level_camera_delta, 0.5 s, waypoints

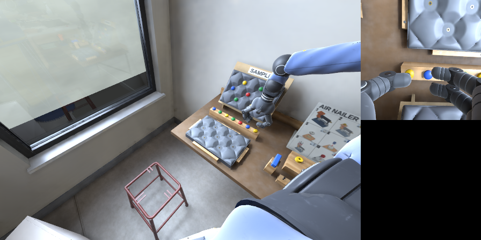R 431 637 617, -3 100 2, -72 -4 69, 31, tips 0 -28 159, 15 26 160, -15 26 160. Base. Head -25 44. Camera 766, 0 70 71, 100 0 0

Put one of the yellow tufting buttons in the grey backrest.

R538546499501500499499t500500500i500500500m500500500 B500500499 E503499
